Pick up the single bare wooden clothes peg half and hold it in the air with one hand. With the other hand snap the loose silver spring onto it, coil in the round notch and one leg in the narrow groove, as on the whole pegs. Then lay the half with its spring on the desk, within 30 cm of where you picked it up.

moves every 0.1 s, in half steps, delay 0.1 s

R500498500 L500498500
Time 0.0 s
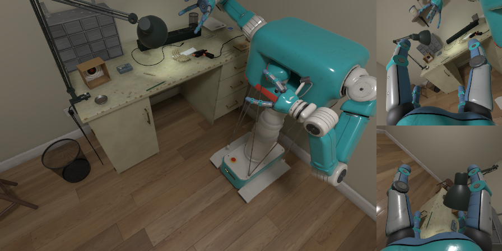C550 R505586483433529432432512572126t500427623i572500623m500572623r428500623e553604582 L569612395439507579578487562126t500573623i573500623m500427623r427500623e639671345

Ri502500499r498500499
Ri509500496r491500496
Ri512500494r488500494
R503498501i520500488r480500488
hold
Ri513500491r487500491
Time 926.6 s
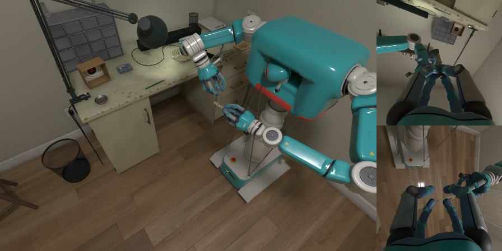C550 R534638420546585475478483404027t500479623i520500623m500520623r480500623e503626497 L542647401428502570469589465003t500508622i505500622m500491623r495500623e639639322

R511506490497506533500 L500500500496502501500t502473478i470503475m503536466r531503473
R511506490496504536500 L500500500496502501500t502473478i470503475m503536466r531503473
R512504491494504536500 Lt502473478i471503475m503536466r531503473
R514504491492504537500 L503498501498500501500t502473478i471503475m503536466r531503473
R515504488489504540500 L503498501t502473478i471503475m503536466r531503473
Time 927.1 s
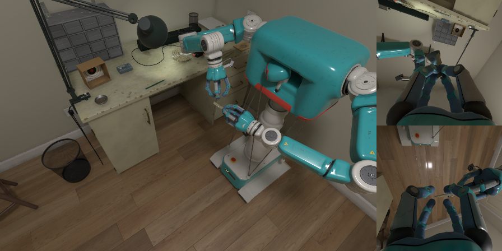C550 R536640417514594470481473406028t500479623i521500623m500521623r479500623e502621492 L542648401429503570468587463003t500508622i505500622m500491623r495500623e639638322

R514504486489502538500 L500498500498502501500t502473478i470503475m503536466r531503473
R513504484488502536500 Lt502473478i470503475m503536466r531503473
R511502483485504535500 L501498502t502473478i471503475m503536466r531503473
R510498481485504535500 Lt502473478i471503475m503536466r531503473
R507496485488502526500e503478480 L503498501t502473478i471503475m503536466r531503473
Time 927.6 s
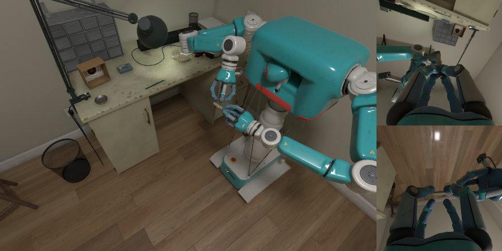C550 R538642412479589459491457410028t500479623i521500623m500521623r479500623e504616484 L542648401430504571467587463003t500508622i505500622m500491623r495500623e638637322

Lt502473478i471503475m503536466r531503473
R500498500499500503500 Lt502473478i471503475m503536466r531503473
R501498502 L501498502t502473478i471503475m503536466r531503473
Lt502473478i471503475m503536466r531503473
Lt502473478i471503475m503536466r531503473
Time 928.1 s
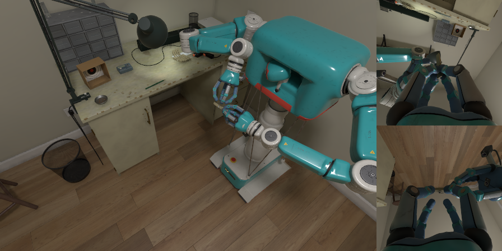C550 R538642410472585456494453412028t500479623i521500623m500521623r479500623e504614483 L542648401430504571467587463003t500508622i505500622m500491623r495500623e638637322

Ri499500500m500499500r501500500 Lt502473478i471503475m503536466r531503473
R499502498t500502500i497500499m500496499r503500499 Lt502473478i471503475m503536466r531503473
R497510492t500506498i491500496m500490496r509500496 Lt502473478i471503475m503536466r531503473
R497516491502502499500t500502500i497500499m500496499r504500499 Lt502473478i471503475m503536466r531503473
R494518489t500506497i491500496m500491496r509500496 Lt502473478i471503475m503536466r531503473
R495514491500500500500t500501500i500500501m500500501r500500501 Lt502473478i471503475m503536466r531503473
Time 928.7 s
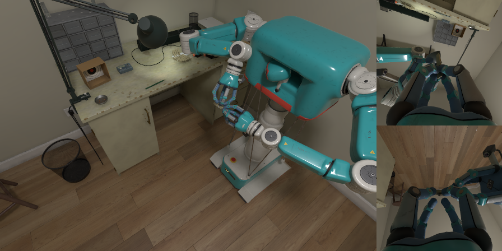C550 R537644409472586457493454412018t500483622i515500621m500515621r485500621e504616483 L542648401430504571467587463003t500508622i505500622m500491623r495500623e638637322

R499508496t500505498i494500497m500493497r506500497 Lt502473478i471503475m503536466r531503473
R501504497t500499501i502500501m500501501r499500501 Lt502473478i471503475m503536466r531503473
Rt500497502i505500503m500505502r495500502 Lt502473478i471503475m503536466r531503473
Ri507500504m500507503 Lt502472476i469503472m503537463r532503470
R501498502i506500503m500506502 Lt502473478i470503474m503536465r531503472
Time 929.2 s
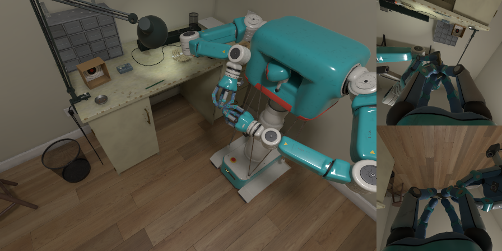C550 R537647407472586457493453412018t500484622i515500622m500515622r486500621e504617483 L542648401430504571467587463003t500508622i505500622m500491623r495500623e638637322

Ri502500501m500502501 Lt502473478i471503475m503536466r531503473
Rr499500501 Lt502473478i471503475m503536466r531503473
Rt500505500i494500500m500494500r503500501 Lt502473478i471503475m503536466r531503473
Lt502473478i471503475m503536466r531503473
Rt500505500i494500500m500494500r505500500 Lt502473478i471503475m503536466r531503473
Rt500505500i493500499m500494499r506500499 Lt502473478i471503475m503536466r531503473
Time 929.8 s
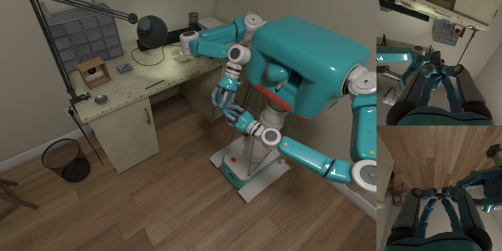C550 R537647407472586457493453412014t500487623i514500624m500514624r485500624e504617483 L542648401430504571467587463003t500508622i505500622m500491623r495500623e638637322

Rt500505500i493500500m500494500r506500500 Lt502473478i471503475m503536466r531503473
Rt500501500i495500499m500498499r505500500 Lt502473478i471503475m503536465r531503472
Rt500504497i494500496m500493496r505500497 Lt502473478i471503475m503536465r531503472
Rt500509494i486500491m500485491r513500491 Lt502473478i471503475m503536465r531503472
Rt500515491i479500486m500478486r520500486 Lt502473478i471503475m503536466r531503473
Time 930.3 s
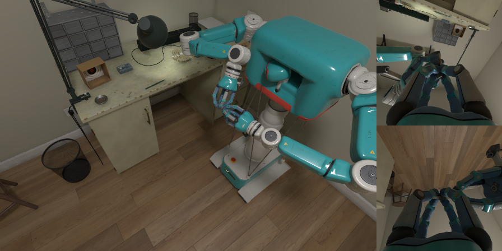C550 R537647407472586457493453412009t500489623i511500624m500512624r489500624e504617483 L542648401430504571467587463003t500508622i505500622m500491623r495500623e638637322

Ri479500486r520500487 Lt502473478i471503475m503536466r531503473
Rr519500488 Lt502473478i471503475m503536465r531503472
Ri480500487 Lt502473478i471503475m503536465r531503472
Lt502473478i471503475m503536465r531503472
Lt502471475i467503470m503538460r534503467
Lt502468471i464502464m502540454r537502461
Lt501466467i462502458m502542448r539502455
Lt501466467i462502458m502542448r539502455
Lt501467467i462502458m502542448r539502454
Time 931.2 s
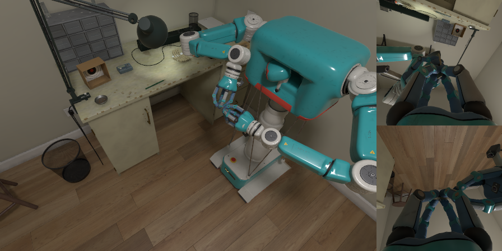C550 R537647407472586457493454412006t500491622i510500623m500510623r490500622e504617483 L542648401430504571467587463003t500508622i505500622m500492623r495500623e638638322

Lt502468469i462502458m502542448r539502454
Lt502468469i462502458m502542448r539502455
Lt501468470i462502459m502542448r539502455
Lt501468470i462502459m502542448r539502455
Lt502468470i462502459m502542448r539502455
Lt502468470i462502459m502542448r539502455
R503494503 Lt502468470i462502459m502542448r539502455
Lt502468470i462502459m502542448r539502455
Lt502468470i462502459m502542448r539502455
Lt502468470i462502459m502542448r539502455
Lt501469471i463501461m501542450r538501457
Lt501483489i478502485m502526481r523502483
Lt500501500i499500500m500501500r501500500
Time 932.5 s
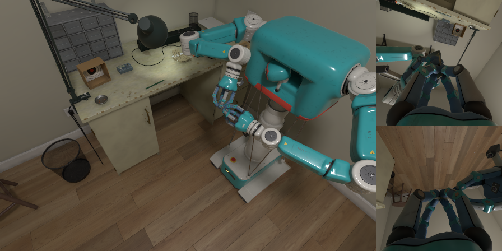C550 R537647407472586457493454412006t500491622i510500623m500510623r490500622e504617483 L542648401430504571467587463003t500508622i505500622m500491623r495500623e638638322

Lt500502500i501500500m500499500r498500500
Lt500503500i503500500m500498500r497500500
Rt500510494i483500490m500483490r516500491 Lt500503499i503500499m500497499r498500498
Lt500509500i511500500m500492499r489500499
Lt500516501i520500500m500483499r479500499
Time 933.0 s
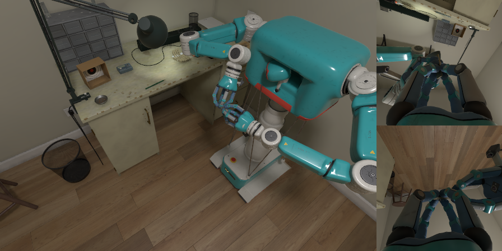C550 R537647408472586457493453412006t500491622i510500623m500510623r490500622e504617483 L542648401430504571467587463010t500511622i508500622m500488624r491500624e638637322

Rr516500490 Lt500513501i517500501m500482499r479500499
Lm500489500r488500500
Lm500497500
Lt500501500r500500501
hold
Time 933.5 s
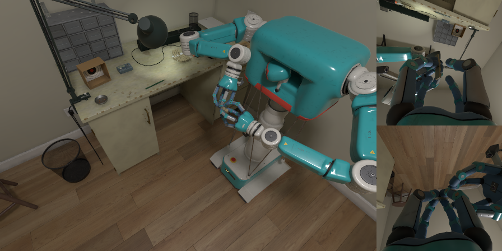C550 R537646408472586457493453412006t500491622i510500623m500510623r490500622e504617483 L542648401430504571467587463040t500526623i526500623m500473623r473500623e638637322

hold
Lr501500500
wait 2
R498498505
R490500512
R481502524
R473506536
R465512545499508496500
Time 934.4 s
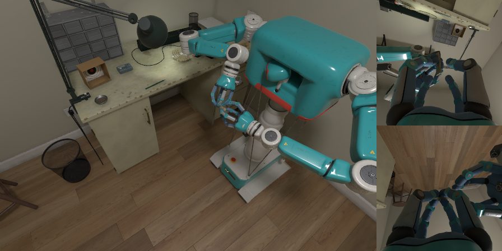C550 R534647411472586457493453412006t500491622i510500623m500510623r490500622e502618490 L542648401430504571467587463040t500527623i526500623m500473623r473500623e638637322

R463522550497518491500
R456528565494526485500
R446530586496530482500
R443530600498532482500
R447528605498530482500
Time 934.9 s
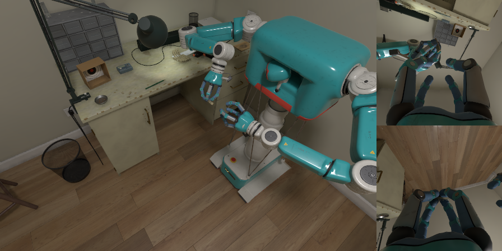C550 R521655430473587459470453417006t500491622i510500623m500510623r490500622e503623518 L542648401430504571467587463040t500527623i526500623m500473623r473500623e638637322

R448524607498530484500
R448522607499530485500
R450522606501528485500e553442626
R450522608501526485500
R450520608501528485500
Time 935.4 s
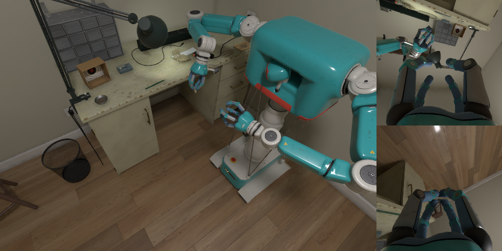C550 R507662459477591465441458431006t500491622i510500623m500510623r490500622e516610553 L542648401430504571467587463040t500527623i526500623m500473623r473500623e638638322

R448518609503528484500
R448520609503528484500
R448520607503530486500
R449522604505532485500
R447524605507534485500
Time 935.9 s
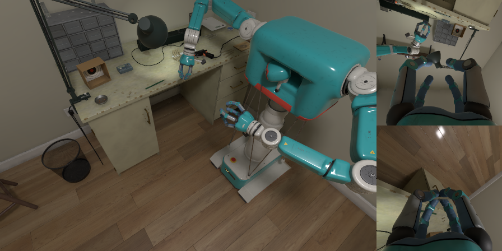C550 R494668486482594471421469447006t500491622i510500623m500510623r490500622e530592564 L542648401430504571467587463040t500527623i526500623m500473623r473500623e638637322

R445526605507536485500
R444526604508538482500
R444530597510542481500
R443536594515546482500
R444538580515546484500
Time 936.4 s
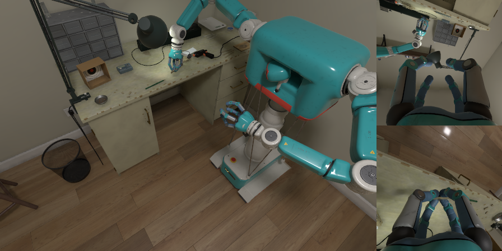C550 R479676515490598483404486478006t500491622i510500623m500510623r490500622e533588565 L542648401430504571467587463040t500527623i526500623m500473623r473500623e638638322

R453536558516544486500t500511494i482499489m499482489r517499490
R464532535516538490500t500513492i480499487m499480487r519499488
R473524519512528493500i480499487m499480487r519499488
R484514508509518495500i480499487m499481487r519499488
Ri480499488m499481488r519499488
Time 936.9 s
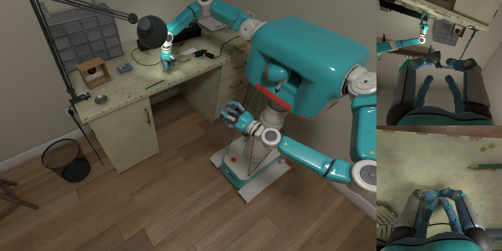C550 R467686529499600498401500514006t500491622i510500623m500510622r490500622e526604564 L542648401430504571467587463040t500527623i526500623m500473623r473500623e638637322

R501498502t500512493i480499488m499481488r519499488
Ri480499488m499481488r519499488
Ri480499487m499481488r519499488
Ri480499487m499481488r519499488
Ri480499487m499481488r519499488
Ri480499487m499481488r519499488
R500498500i480499487m499481488r519499488
Ri480499487m499481488r519499488
R500498500i480499487m499481488r519499488
Ri480498487m499481488r519498488
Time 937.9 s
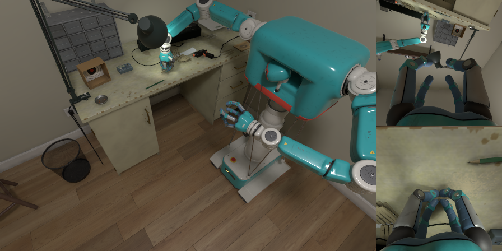C550 R466687530500600500401500517006t500491622i510500623m500510622r490500622e525605563 L542648401430504571467587463040t500527623i526500623m500473623r473500623e638638322

Ri480498487m499481488r519498488
Ri480498487m499481488r519498488
R500500500i480498487m499481488r519498488
R500504500i480498487m499481488r519498488
R503506501i480498487m499481488r519498488
R503508501i480498487m499481488r519498488
R500506500i480498487m499481488r519498488
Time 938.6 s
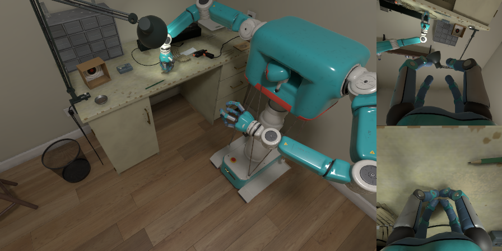C550 R466689530500600500401500517006t500491622i510500623m500510622r490500622e525606563 L542648401430504571467587463040t500527623i526500623m500473623r473500623e638638322

R500506500i480498487m499481488r519498488
R503504501i480498487m499481488r519498488
R503504501i480498487m499481488r519498488
R501502502i480498487m499481488r519498488
R500502500i480498487m499481488r519498488
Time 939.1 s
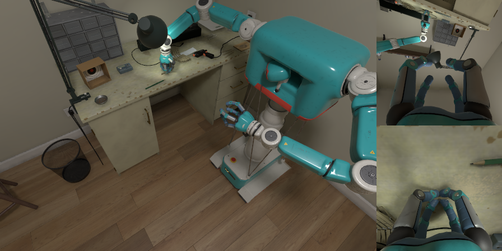C550 R466690530500600500401500517006t500491622i510500623m500510622r490500622e524608563 L542648401430504571467587463040t500527623i526500623m500473623r473500623e638638322

Ri480498487m499481488r519498488
R501498502i481498488m499481489r519498488
Ri481498488m499481489r519498488
Ri481498487m499481488r519498488
Ri481498488m499481488r519498488
Ri481498488m499481488r519498488
Ri480498487m499481488r519498488
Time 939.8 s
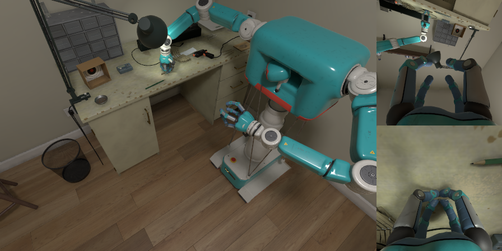C550 R466691530500600500401500517006t500491622i509500623m500510623r490500622e524608563 L542648401430504571467587463040t500527623i526500623m500473623r473500623e638638322

Rt500509495i486498492m499486492r514498492
Rt500503499i496499498m500496498r504500498
R502496499t500499500i501500500m500501500r499500500
Rt500498500i502500500m500502500r498500500
R500498500t500497500i503500500m500503500r497500500
Rt500496500i505500500m500504500r496500500
Rt500486500i515500500m500514500r486500500
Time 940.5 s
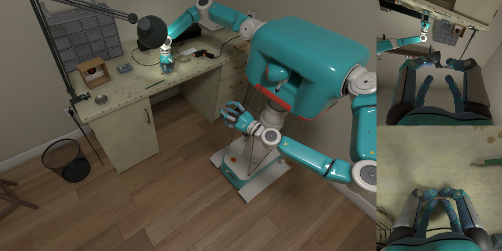C550 R466690530500600500401500517011t500488623i512500623m500513623r487500623e524608563 L542648401430504571467587463040t500527623i526500623m500473623r473500623e638638322

Rt500484500i521500499m500520499r484500500
Ri517500500m500515500r487500501
Ri509500500m500508500
Ri501500500
Ri499500501r499500500
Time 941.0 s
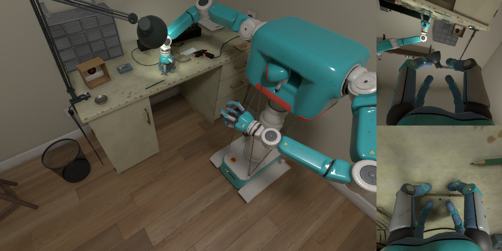C550 R466690530500600500401500517045t500471623i530500623m500530623r471500623e524608563 L542648401430504571467587463040t500527623i526500623m500473623r473500623e638638322

hold
hold
Ri499500500
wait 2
R503496501
R503490501i499500500
R500482500
R500472500
R500462500
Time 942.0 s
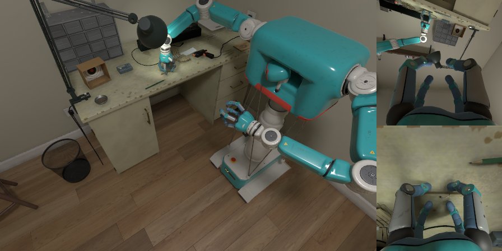C550 R466687530500600500401500517045t500471623i529500623m500530623r471500623e525606563 L542648401430504571467587463040t500527623i526500623m500473623r473500623e638638322

R500456500
R502456499i501500500
R500464500
R501480502
hold
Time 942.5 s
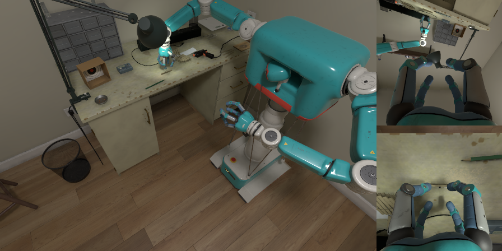C550 R466678530500600500401500517045t500471623i529500623m500530623r471500623e526601563 L542648401430504571467587463040t500527623i526500623m500473623r473500623e638638322

hold
R503494501t500499500i501500500m500501500r498500500
R514482508t500490500i509500500m500509500r490500500
R526466518t500485500i515500500m500515500r485500500
R538448527i513500500
R544438533
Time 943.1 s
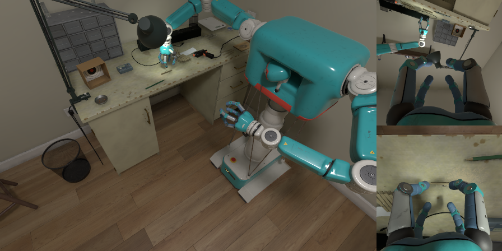C550 R470673532500600500401500517065t500461623i538500623m500538623r462500623e531591565 L542648401430504571467587463040t500527623i526500623m500473623r473500623e638638322

R543440531
R536452523
R520472514
R507490506
hold
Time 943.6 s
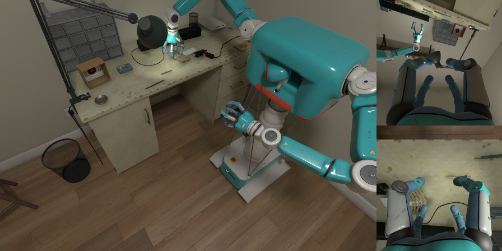C550 R479662538500600500401500517075t500456623i544500623m500544623r456500623e539576564 L542648401430504571467587463040t500527623i526500623m500473623r473500623e638638322

hold
hold
hold
hold
hold
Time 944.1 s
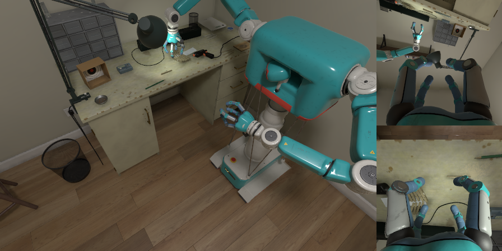C550 R479662538500600500401500517075t500456623i544500623m500544623r456500623e539576564 L542648401430504571467587463040t500527623i526500623m500473623r473500623e638638322

hold
hold
hold
hold
hold
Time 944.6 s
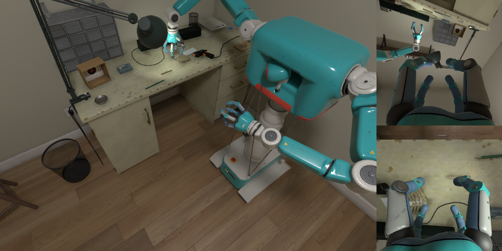C550 R479662538500600500401500517075t500456623i544500623m500544623r456500623e539576564 L542648401430504571467587463040t500527623i526500623m500473623r473500623e638638322

done
